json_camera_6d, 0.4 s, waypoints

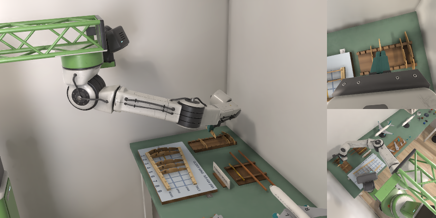R 232 96 1677, -8 60 80, 97 -15 21, 2. Base. Camera 841, -5 -92 -39
{"arm": {"position": [0.232, 0.096, 1.677], "rotation": [-0.246, -0.788, 0.564, 0.966, -0.149, 0.212], "gripper": 0.002}, "base": [0.000, 0.000, 0.000]}

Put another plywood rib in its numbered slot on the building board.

{"arm": {"position": [0.191, 0.116, 1.609], "rotation": [0.077, -0.812, 0.578, 0.991, -0.001, -0.133], "gripper": 0.000}, "base": [0.000, 0.000, 0.000]}
